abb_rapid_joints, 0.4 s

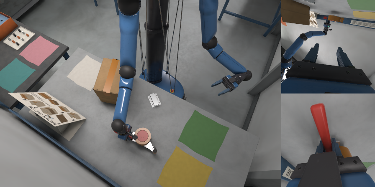R joints 24 31 54 10 -83 100, 587 -402 63, 10 14 -98, -81 58 0, 26. L joints 32 13 68 86 -111 -100, 481 219 205, 19 -98 -1, 98 19 0, 60. Torso joints 798. Base. Camera 861 -336 1239, -43 7 -90, 26 96 -5
T_ROB_R: MoveAbsJ [24.2,31.1,53.6,10.0,-82.9,100.2], vmax, fine, tool0;
T_ROB_R: g_MoveTo 26.3;
T_ROB_L: MoveAbsJ [31.8,12.6,68.1,85.7,-110.7,-100.5], vmax, fine, tool0;
T_ROB_L: g_MoveTo 59.8;
Set_torso [797.9];
Set_base [0.0,0.0,0.0];

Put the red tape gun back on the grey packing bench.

T_ROB_R: MoveAbsJ [24.5,33.7,42.1,11.0,-74.0,98.1], vmax, fine, tool0;
T_ROB_R: g_MoveTo 0.4;
T_ROB_L: MoveAbsJ [31.8,12.6,68.1,85.8,-110.8,-100.5], vmax, fine, tool0;
Set_base [-0.1,0.0,0.0];
